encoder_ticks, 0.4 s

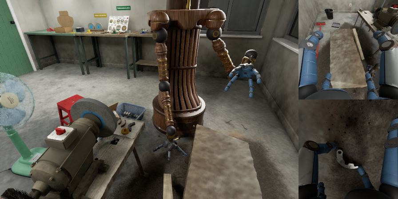R joints -32 8 37 50 -6 -56 17, 491 -214 20, 0 0 -100, 95 -31 0, 106, tips 0 -63 179, 145 0 159, 0 63 179, -146 0 157. L joints 80 31 -74 135 56 -76 130, 643 197 758, 66 -56 -50, -13 -74 66, 195, tips 0 110 179, 110 0 179, 0 -110 179, -110 0 179. Torso joints 31. Base. Camera 1515 -515 1215, -86 10 -50, 13 99 -2
1679,2136,2468,2611,1984,1414,2242,106,0,-63,179,145,0,159,0,63,179,-146,0,157,2957,2399,1201,3586,2689,1187,3523,195,0,110,179,110,0,179,0,-110,179,-110,0,179,31,0,0,2048

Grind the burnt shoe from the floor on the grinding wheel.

1679,2136,2467,2609,1984,1418,2245,103,0,-60,179,147,0,157,0,60,179,-146,0,157,2957,2398,1201,3586,2689,1187,3523,195,0,110,179,110,0,179,0,-110,179,-110,0,179,31,0,0,2048
